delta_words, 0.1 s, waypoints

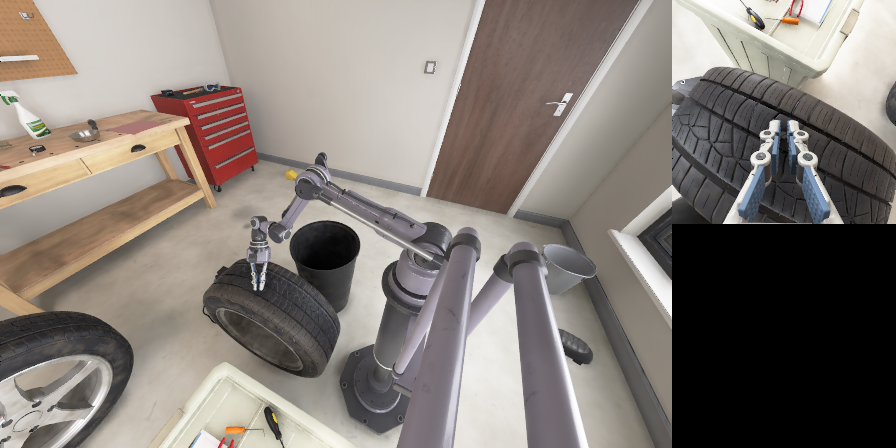R -292 723 500, -5 84 -54, -100 -8 -4, 8. Camera 1396, 0 64 76, 100 0 0

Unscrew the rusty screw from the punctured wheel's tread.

R left 2 down 11 near 2 tipaway 1 ccw 4 close 3
